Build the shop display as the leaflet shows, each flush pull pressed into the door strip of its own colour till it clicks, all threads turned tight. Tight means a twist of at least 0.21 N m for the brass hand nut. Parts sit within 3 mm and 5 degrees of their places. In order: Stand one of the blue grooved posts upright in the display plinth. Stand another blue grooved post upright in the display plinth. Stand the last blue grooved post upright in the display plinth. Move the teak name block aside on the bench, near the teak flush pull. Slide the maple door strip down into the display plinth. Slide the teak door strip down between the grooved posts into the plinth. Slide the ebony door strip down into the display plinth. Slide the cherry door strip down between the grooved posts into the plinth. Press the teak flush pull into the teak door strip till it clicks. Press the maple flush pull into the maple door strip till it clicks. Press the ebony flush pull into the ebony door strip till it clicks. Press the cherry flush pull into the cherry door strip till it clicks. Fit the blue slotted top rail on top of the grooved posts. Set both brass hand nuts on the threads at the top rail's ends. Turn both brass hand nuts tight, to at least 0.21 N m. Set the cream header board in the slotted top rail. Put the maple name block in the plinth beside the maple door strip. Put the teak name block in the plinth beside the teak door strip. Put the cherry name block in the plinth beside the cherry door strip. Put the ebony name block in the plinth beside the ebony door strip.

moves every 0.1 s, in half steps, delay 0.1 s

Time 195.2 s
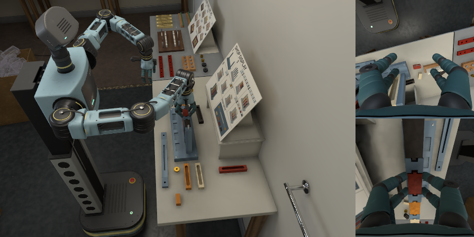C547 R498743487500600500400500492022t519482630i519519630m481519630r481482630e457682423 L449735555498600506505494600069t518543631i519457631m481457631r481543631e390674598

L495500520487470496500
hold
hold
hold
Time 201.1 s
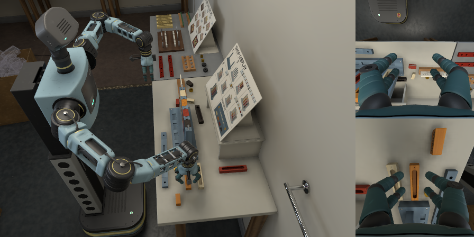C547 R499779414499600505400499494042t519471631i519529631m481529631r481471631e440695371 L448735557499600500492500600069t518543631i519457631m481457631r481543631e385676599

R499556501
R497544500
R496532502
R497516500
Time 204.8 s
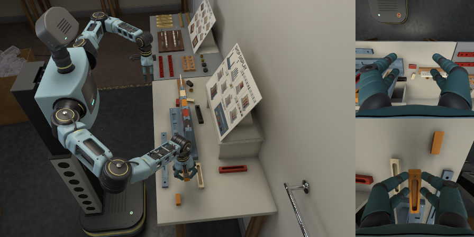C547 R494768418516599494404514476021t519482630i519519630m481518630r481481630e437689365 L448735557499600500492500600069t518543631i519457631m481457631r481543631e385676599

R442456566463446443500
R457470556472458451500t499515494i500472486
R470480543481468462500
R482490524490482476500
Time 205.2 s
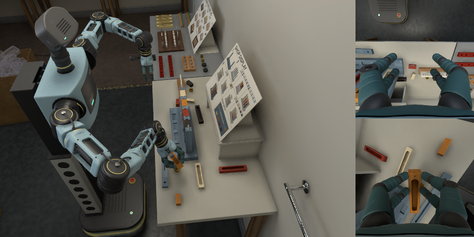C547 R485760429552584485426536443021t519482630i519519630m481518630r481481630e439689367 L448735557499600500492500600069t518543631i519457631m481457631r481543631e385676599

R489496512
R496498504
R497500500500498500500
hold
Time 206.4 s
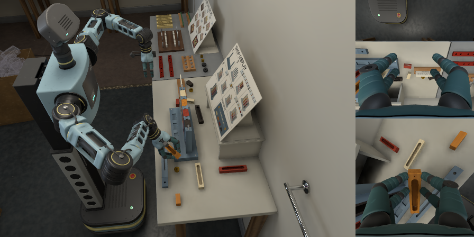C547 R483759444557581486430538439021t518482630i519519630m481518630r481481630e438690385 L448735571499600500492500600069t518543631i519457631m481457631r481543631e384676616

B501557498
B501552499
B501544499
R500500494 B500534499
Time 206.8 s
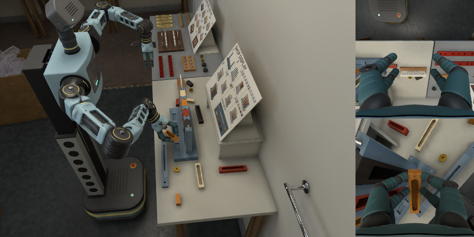C547 R481759467557581485430538439021t518482630i519519630m481518630r481481630e436690406 L446735594499600500492500600069t518543631i519457631m481457631r481543631e383676638

B500521499
hold
hold
hold
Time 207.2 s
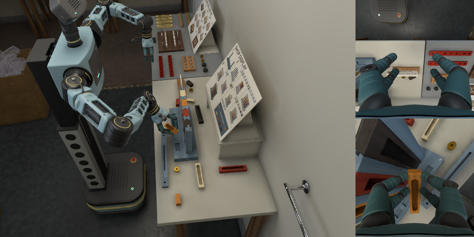C547 R481759474557581485430538440021t518482630i519519630m481518630r481481630e435690411 L446735601499600500493500600069t518543631i519457631m481457631r481543631e384676643

hold
hold
hold
hold
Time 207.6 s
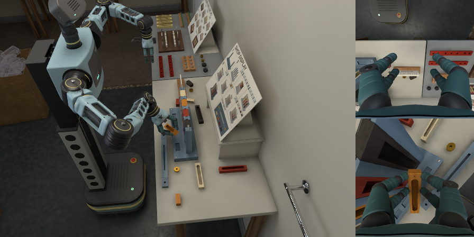C547 R481759474557581485430538440021t518482630i519519630m481518630r481481630e435690411 L446735601499600500493500600069t518543631i519457631m481457631r481543631e383676643

hold
hold
R496496510495492487500
R491490527492482473500t501515494i499472485r499523490
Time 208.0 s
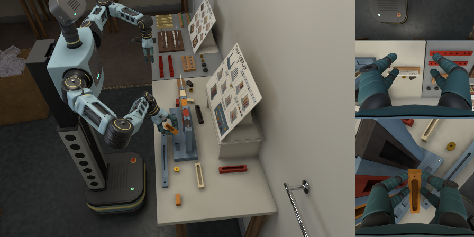C547 R481759474558580485431539439021t518482630i519519630m481518630r481481630e435690411 L446735601499600500493500600069t518543631i519457631m481457631r481543631e383676643

R487484548485470452500
R484480565482460435500
R485480577474452423500
R485480585470448416500e530556573
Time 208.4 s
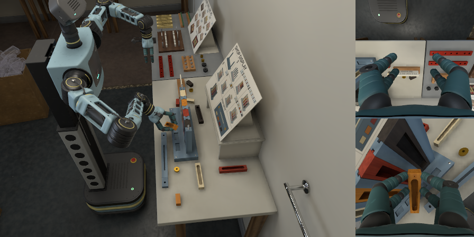C547 R480756484583555493461549422021t519481630i519518630m481518630r481481630e439695418 L446735601499600500493500600069t518543631i519457631m481457631r481543631e383676643

R489486584459446416500e514570566
R490492577447450419500e494580552
R493502562438458429500e480578536
R495508548436468439500e476566525
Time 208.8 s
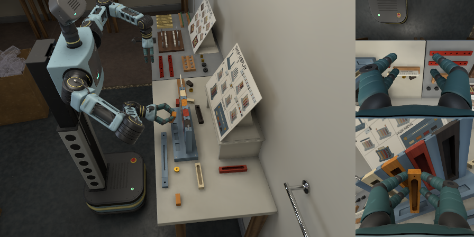C547 R479753498599512511507532405021t519481630i519518630m481518630r481481630e440708428 L446735601499600500493500600069t518543631i519457631m481457631r481543631e383676643

R499510535444478452500e485542522
R502508524454486464500
R502504513471492478500
hold
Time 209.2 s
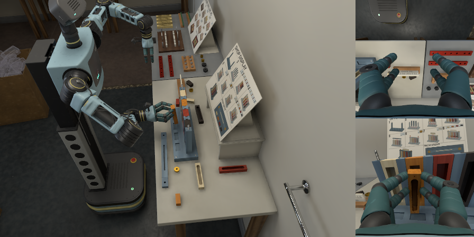C547 R479754503598492521521500402021t519481630i519518630m481518630r481481630e438713432 L446735601499600500493500600069t518543631i519457631m481457631r481543631e383676643

hold
R499500499
hold
hold
hold
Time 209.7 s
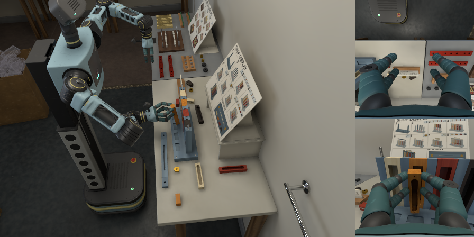C547 R479754504597492522521498402021t519481630i519518630m481518630r481481630e438713432 L446735601499600500493500600069t518543631i519457631m481457631r481543631e383676643

R503500497
R510500496
R515500495499500499500
R520498497
R518498498
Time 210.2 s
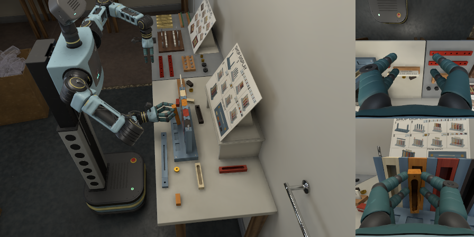C547 R482755503597491522521498402021t519481630i519518630m481518630r481481630e439713432 L446735601499600500493500600069t518543631i519457631m481457631r481543631e383676643

R516498498500502500500
R510500496500504500500
R504500493500508500500
R506500497501514501500
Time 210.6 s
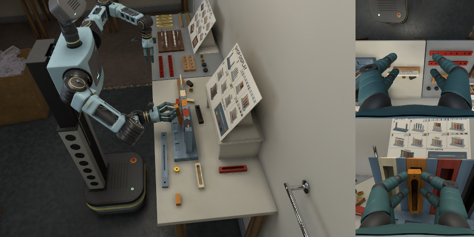C547 R484755503598491520519497402021t519481630i519518630m481518630r481481630e439713432 L446735601499600500493500600069t518543631i519457631m481457631r481543631e383676643

R509498503503518500500
R511500505504518501500
R510502504501516501500
R510502504502510504500
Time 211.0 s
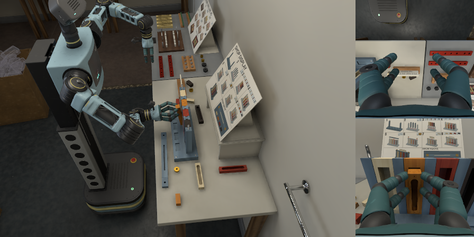C547 R486755504599492508508499400021t519481630i519518630m481518630r481481630e439715436 L446735601499600500493500600069t518543631i519457631m481457631r481543631e383676643

R509502503499504507500
R508502500500500508500
R508500500499500510500
R508498500500500508500
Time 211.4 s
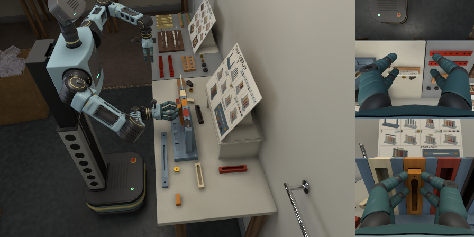C547 R488755504600496507507499400021t519481630i519518630m481518630r481481630e439715436 L446735601499600500493500600069t518543631i519457631m481457631r481543631e383676643

R508498500499500507500
R510498498
R510498498500500500500
R508498500
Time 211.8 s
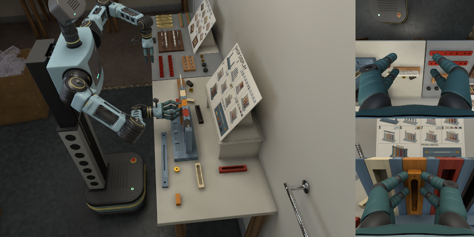C547 R490754504600499507507499400021t519481630i519518630m481518630r481481630e440714436 L446735601499600500493500600069t518543631i519457631m481457631r481543631e383676643

R506498500
hold
R501498499501500499500
R500498497
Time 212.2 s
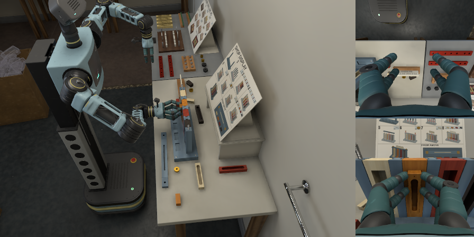C547 R491754504600499507507499400021t519481630i519518630m481518630r481481630e440714436 L446735601499600500493500600069t518543631i519457631m481457631r481543631e383676643

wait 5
Rt499512496i500478490m500482493r500519493
Rt500504499i500492497m500494498r500506498
Rt500499500i500501500m500501500r500499500
Rt500497500i500503500m500503500r500497500
Rt500497500i500503500m500503500r500497500
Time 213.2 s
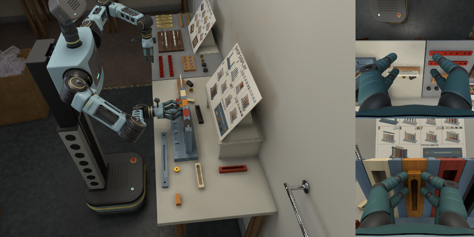C547 R491754504600498507507499400024t519479630i519520630m481519630r481479630e440714436 L446735601499600500493500600069t518543631i519457631m481457631r481543631e383676643

hold
Rr500498500
R499500499i500501500
Rm500501500r500498500
Rm500502500
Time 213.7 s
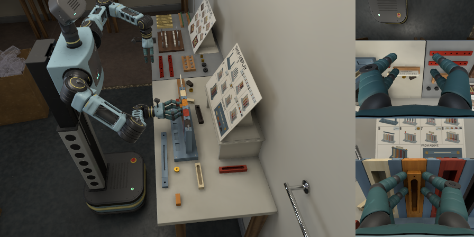C547 R491754504600498507507499400029t519477630i519522630m481521630r481477630e440714436 L446735601499600500493500600069t518543631i519457631m481457631r481543631e383676643

Rr500498500
hold
Rr500498501
R494500497r500497501
R486500497
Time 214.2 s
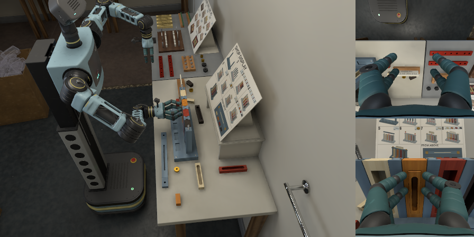C547 R491754504600498507507499400029t519477630i519522630m481522630r481477630e440714436 L446735601499600500493500600069t518543631i519457631m481457631r481543631e383676643

R476502496
R470502496t500504501i500496501m500497501r500503501
R476508496t500510501i500490501m500491501r500511501
R486516497t500510501m500490501
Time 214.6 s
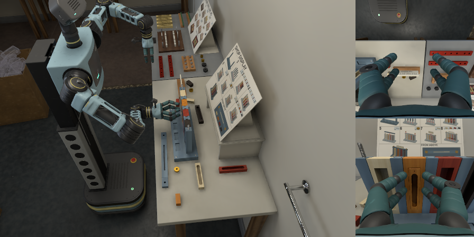C547 R487755504600498507507499400023t519480631i519519631m481520631r481478631e439715436 L446735601499600500493500600069t518543631i519457631m481457631r481543631e383676643

R494522497501498501500t500505500i500496500m500491500r500511500
R497524497t499504500i500495500m500496500r500506500
R497522497t499504499i500495499m500496499r500506498
R499522499500500503500t500513494i500481491m500483492r500518491
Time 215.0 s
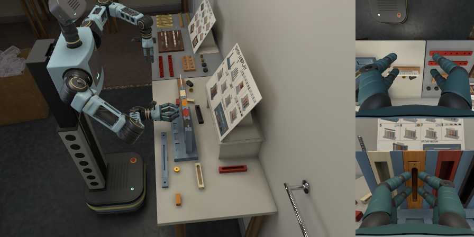C547 R486759504600499508508500400008t518488631i519512631m481512631r481488631e438717437 L446735601499600500493500600069t518543631i519457631m481457631r481543631e383676643

R504518498t500504498i500494498m500493498r500508497
R511514500t500510495i500485492m500484492r500517492
R520508500t500496503i500506503m500505503r500495503
R524504501
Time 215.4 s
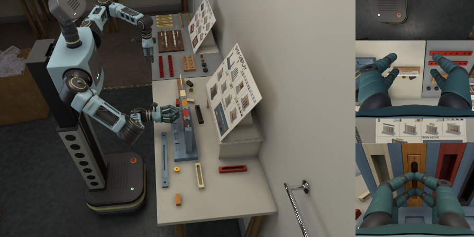C547 R488762504600500508508500400000t518493629i519505628m481507629r481495629e438717438 L446735601499600500493500600069t518543631i519457631m481457631r481543631e383676643

R525500499t500496502r500494502
R525498499
R524498498t500499500
R528498499r500498501
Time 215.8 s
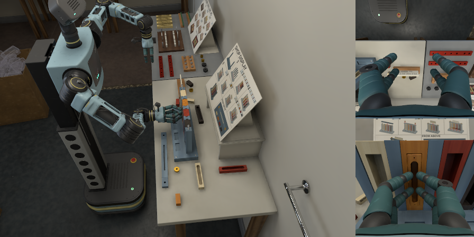C547 R491762504600500508508500400005t518489631i519511631m481510630r481490630e438717438 L446735601499600500493500600069t518543631i519457631m481457631r481543631e383676643

R533498501
R535498501
Rt500499501m500502502
Ri500500501r500497502
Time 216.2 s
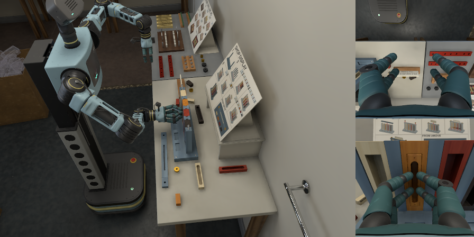C547 R491762504600501508508500400005t518490630i519511631m481510630r481491630e438717438 L445735601500600500493500600069t518543631i519457631m481457631r481543631e383676643

Rt500502500i500496499m500497500r500502500
Rt500506498i500490496m500491497r500509497
Rt500509496i500485493m500486494r500513494
R530500498t500508497i500488495m500487495r500512495
R510500498t500502499i500497498m500493497r500503498e506496503
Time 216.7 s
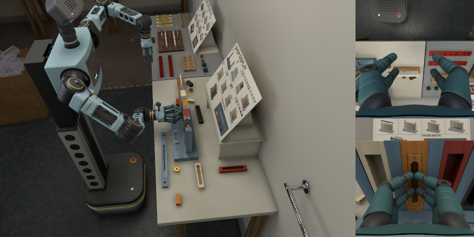C547 R492762504600501507507499400000t518493629i519505628m481508628r481496628e438717438 L445735601500600500493500600069t518543631i519457631m481457631r481543631e384676643

R483500500t500495501i500506502m500503502r500494502
R458500501t500479502i500524504m500521504r500477503
R433498497504500498500t500479502i500524503m500522503r500477503
R415488488516502501500t500483501m500518502
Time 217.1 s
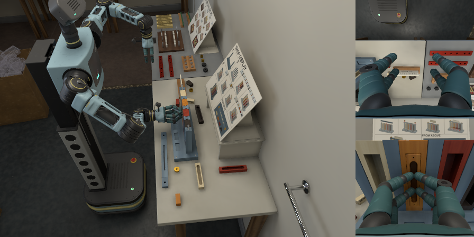C547 R489762504600501508508500400017t518482631i519515631m481516630r481485631e438717438 L447735601499600500493500600069t518543631i519457631m481457631r481543631e383676643

R412478479533506506500m500509500
R432464473558514511500t500498500
R458452468582522515500
R486440462601528516500
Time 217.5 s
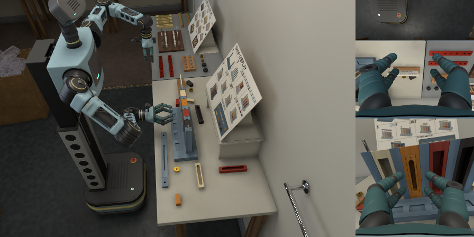C547 R475757500600506502501529404042t518471631i519529631m481529631r481472632e434719432 L446735601499600500493500600069t518543631i519457631m481457631r481543631e383676643

R506430459609532513500e478494457
R520424456613536509500e482490458
R530420454612538505500
R539420451612540502500
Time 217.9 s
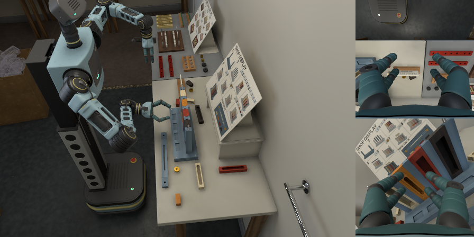C547 R477747494598516491482576437043t518471631i519529631m481529631r481472632e430718425 L446735601499600500493500600069t518543631i519457631m481457631r481543631e383676643

R544422448609544499500
R550424445607546495500
R554428441605550492500
R561436436603554491500
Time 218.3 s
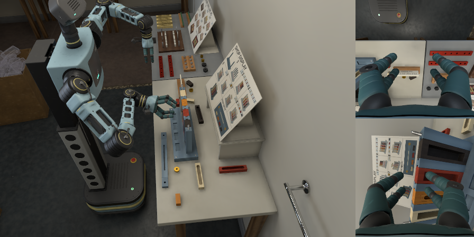C547 R486732484594527478474596510043t518471631i519529631m481529631r481472632e427717420 L446735601499600500493500600069t518543631i519457631m481457631r481543631e383676643

R566446433600558491500
R573460429599564492500
R576472426596568495500
R575488425593572498500e510512527
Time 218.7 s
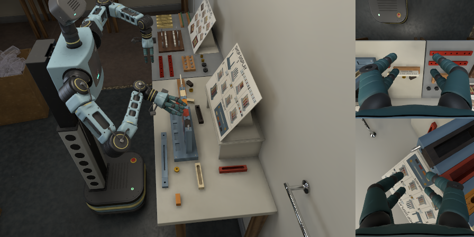C547 R497725473586539467490576564043t518471631i519529631m481529631r481472632e427719421 L446735601499600500493500600069t518543631i519457631m481457631r481543631e383676643

R572502425591574501500
R563518425586578505500
R555532425581582511500
R544544428577586515500
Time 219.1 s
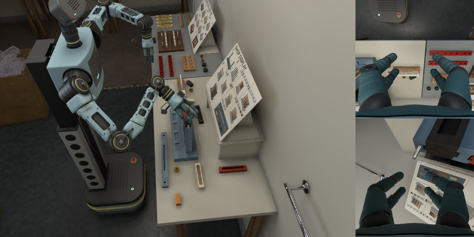C547 R509726460568561459525533591043t518471631i519529631m481529631r481472632e429721427 L446735601499600500493500600069t518543631i519457631m481457631r481543631e383676643

R533554434574588518500
R521562440570590523500
R514566445566592524500
R509572450560594527500
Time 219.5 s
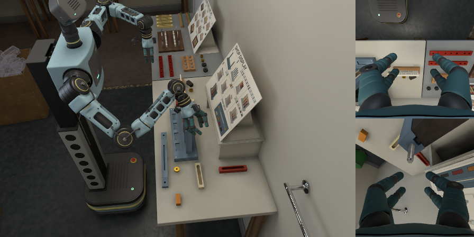C547 R515736449537586464569501572043t518471631i519529631m481529631r481472632e434722437 L446735601499600500493500600069t518543631i519457631m481457631r481543631e383676643

R502580455554596530500
R496590460547592532500
R491600466540582530500
R487606473529558522500
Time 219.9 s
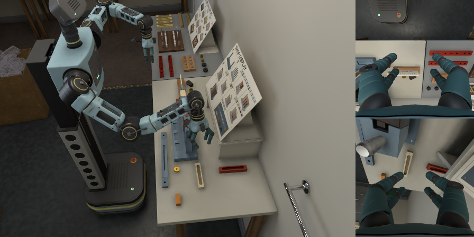C547 R515751441504598483597500523043t518471631i519529631m481529631r481472632e440717444 L446735601499600500493500600069t518543631i519457631m481457631r481543631e383676643

R487606479519534512500
R490592485510508504500
R491574489504494498500
R494546494500488497500
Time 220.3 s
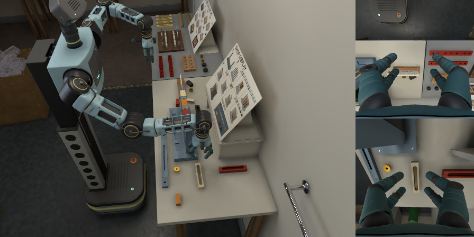C547 R513770438493600495600507505043t518471631i519529631m481529631r481472632e440717444 L446735601499600500493500600069t518543631i519457631m481457631r481543631e383676643

hold
hold
R499500499
hold
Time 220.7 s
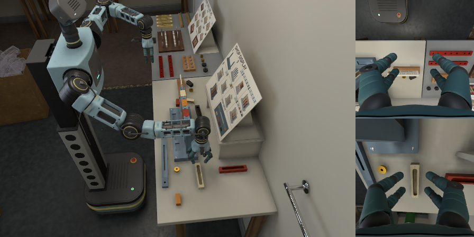C547 R513772438495600494600506508043t518471631i519529631m481529631r481472632e439718444 L446735601499600500493500600069t518543631i519457631m481457631r481543631e383676643

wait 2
R494502486501500493500
R494508475501500487500
R492524473501502487500
R494538483
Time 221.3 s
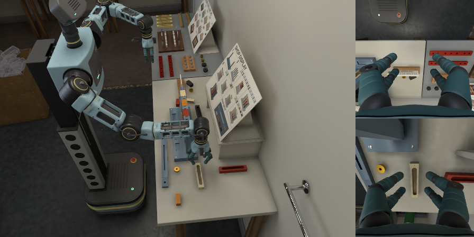C547 R513773435499600495600502508043t518471631i519529631m481529631r481472632e436721442 L446735601499600500493500600069t518543631i519457631m481457631r481543631e383676643

R496548493
R499550499
R499550499
R497548497
